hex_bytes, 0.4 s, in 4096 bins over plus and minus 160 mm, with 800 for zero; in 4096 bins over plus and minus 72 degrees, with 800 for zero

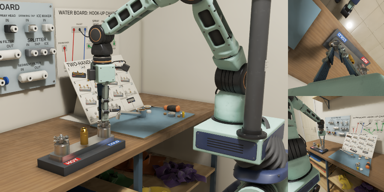R -140 341 1244, 1 100 0, 42 0 -91, 19. Base. Camera 467, 0 21 98, 100 -1 0

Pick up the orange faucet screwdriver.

92A72B6AE800802765AF2800800800
